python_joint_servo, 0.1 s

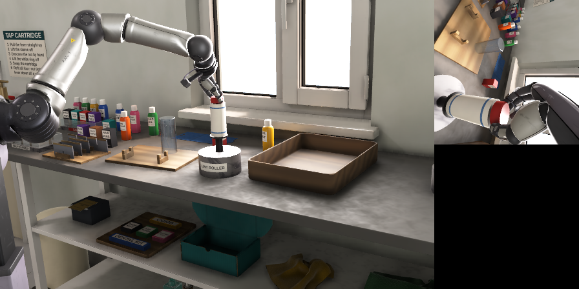R joints 144 22 -86 87 -95 71 39, 311 -622 228, 14 -48 -86, 96 29 0, 32, tips 12 18 104, 17 64 105, 3 62 106, -11 56 102. Torso joints 731. Base. Camera -1156 -516 509, 96 -7 -28, -8 -100 -4
arm.servo_j([2.513, 0.378, -1.500, 1.520, -1.652, 1.246, 0.678])
arm.gripper.move(0.032)
arm.move_thumb(0.012, 0.018, 0.104)
arm.move_index(0.017, 0.064, 0.105)
arm.move_middle(0.003, 0.062, 0.106)
arm.move_ring(-0.011, 0.056, 0.102)
torso.move(0.731)
base.move(0.000, 0.000, 0.000)

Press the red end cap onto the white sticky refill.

arm.servo_j([2.499, 0.406, -1.479, 1.518, -1.640, 1.230, 0.656])
arm.gripper.move(0.017)
arm.move_thumb(0.014, 0.048, 0.094)
arm.move_index(0.017, 0.049, 0.102)
arm.move_middle(0.004, 0.045, 0.100)
